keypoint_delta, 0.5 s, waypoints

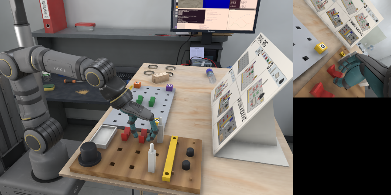R -14 400 561, 0 100 0, 97 0 -23, 26, tips 12 20 104, 17 58 106, 3 58 105. Base. Camera 438, 0 44 90, 100 1 0

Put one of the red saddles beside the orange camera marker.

R500507500504500500496500501t500503500i500496500m500498500
